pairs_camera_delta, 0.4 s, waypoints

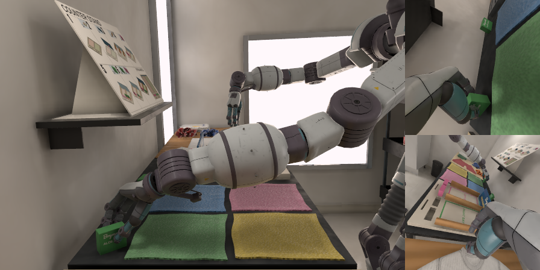R 178 -67 1742, 3 98 19, -40 19 -90, 25, tips 21 35 153, 30 81 155, 6 81 155. L -225 248 833, -51 86 -3, 57 31 -76, 22, tips 22 -35 153, 30 -77 154, 5 -78 155. Base. Camera 434, -4 -98 -18

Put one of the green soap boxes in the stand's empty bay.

R: position x=+0 y=+0 z=+0 grip=-1 thumb thumb_x=+0 thumb_y=+0 thumb_z=+0 index index_x=+0 index_y=+1 index_z=+0 middle middle_x=+0 middle_y=+0 middle_z=+0 | L: position x=+9 y=-23 z=-5 rotation rx=+0.1 ry=+0.0 rz=+0.0 grip=-15 thumb thumb_x=+2 thumb_y=-19 thumb_z=-5 index index_x=+0 index_y=+10 index_z=-3 middle middle_x=+1 middle_y=+7 middle_z=-2 | base forward=+0 left=+0 turn_left=+0.0
